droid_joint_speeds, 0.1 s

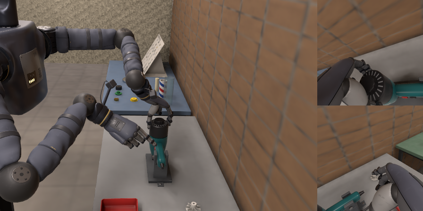R joints 41 37 -62 130 4 -87 124, 511 -72 220, 44 55 -71, 78 -62 0, 72, tips 15 -12 123, 15 106 124, 6 44 74, -10 40 66, -22 39 60. L joints 91 28 -107 104 53 -89 116, 557 129 177, 0 -1 -100, -82 -57 0, 70, tips 15 -4 124, 23 -89 125, 6 -88 125, -10 -44 55, -22 -42 50. Torso joints 739. Camera 612 -1001 735, -5 92 -39, 100 8 5

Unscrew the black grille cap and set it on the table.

[0.07, -0.01, 0.06, 0.05, 0.11, -0.09, -0.04, 0.25, 0.000, 0.000, 0.000, 0.000, 0.000, 0.000, 0.000, 0.000, 0.000, 0.000, 0.000, 0.000, 0.000, 0.000, 0.000, 0.05, -0.57, 0.06, -0.89, 0.96, -0.83, 1.50, 0.44, 0.020, -0.180, -0.061, -0.001, 0.089, -0.011, -0.001, 0.090, -0.021, -0.002, 0.003, 0.012, 0.000, 0.000, 0.000, -0.042]
